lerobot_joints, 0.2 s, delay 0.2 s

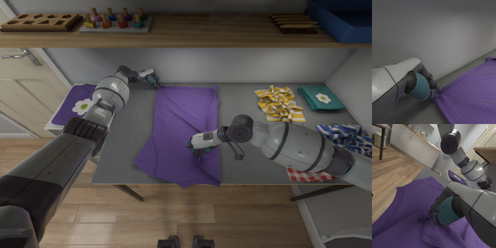R joints 52 54 -66 123 74 -45 -29, 449 -52 844, 1 15 -99, 12 98 15, 0, tips 20 48 154, 30 63 155, 6 64 154. L joints 66 18 -26 39 79 -47 -32, 960 187 827, 7 -49 -87, -92 30 -24, 0, tips 19 -48 154, 31 -61 154, 6 -63 156. Torso joints 523. Base. Head 0 54. Camera 156 0 1488, 58 0 -81, 0 -100 0
{"right_j1.pos": 51.6, "right_j2.pos": 54.1, "right_j3.pos": -66.0, "right_j4.pos": 122.6, "right_j5.pos": 73.5, "right_j6.pos": -45.1, "right_j7.pos": -29.1, "right_grip.pos": 0, "right_thumb_x.pos": 20.0, "right_thumb_y.pos": 48.1, "right_thumb_z.pos": 153.6, "right_index_x.pos": 30.4, "right_index_y.pos": 63.3, "right_index_z.pos": 155.1, "right_middle_x.pos": 6.0, "right_middle_y.pos": 64.3, "right_middle_z.pos": 154.2, "left_j1.pos": 65.8, "left_j2.pos": 17.6, "left_j3.pos": -25.7, "left_j4.pos": 39.5, "left_j5.pos": 79.0, "left_j6.pos": -47.3, "left_j7.pos": -32.4, "left_grip.pos": 0, "left_thumb_x.pos": 18.6, "left_thumb_y.pos": -47.7, "left_thumb_z.pos": 153.8, "left_index_x.pos": 31.2, "left_index_y.pos": -61.1, "left_index_z.pos": 154.5, "left_middle_x.pos": 6.1, "left_middle_y.pos": -62.9, "left_middle_z.pos": 155.5, "t1.pos": 523.4, "forward.pos": 0.0, "left.pos": 0.0, "turn_left.pos": 0.0, "pan.pos": 0.0, "tilt.pos": 54.3}

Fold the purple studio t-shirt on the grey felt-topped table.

{"right_j1.pos": 52.0, "right_j2.pos": 55.4, "right_j3.pos": -65.5, "right_j4.pos": 123.4, "right_j5.pos": 74.9, "right_j6.pos": -45.4, "right_j7.pos": -29.6, "right_grip.pos": 0, "right_thumb_x.pos": 26.3, "right_thumb_y.pos": 87.8, "right_thumb_z.pos": 134.7, "right_index_x.pos": 27.9, "right_index_y.pos": 35.7, "right_index_z.pos": 141.2, "right_middle_x.pos": 6.8, "right_middle_y.pos": 52.9, "right_middle_z.pos": 148.1, "left_j1.pos": 65.8, "left_j2.pos": 17.6, "left_j3.pos": -25.7, "left_j4.pos": 39.6, "left_j5.pos": 79.0, "left_j6.pos": -47.3, "left_j7.pos": -32.3, "left_grip.pos": 0, "left_thumb_x.pos": 22.9, "left_thumb_y.pos": -68.9, "left_thumb_z.pos": 146.7, "left_index_x.pos": 28.8, "left_index_y.pos": -47.9, "left_index_z.pos": 149.5, "left_middle_x.pos": 5.9, "left_middle_y.pos": -54.7, "left_middle_z.pos": 151.6, "t1.pos": 523.4, "forward.pos": -0.1, "left.pos": 0.0, "turn_left.pos": 0.0, "pan.pos": 0.0, "tilt.pos": 54.2}
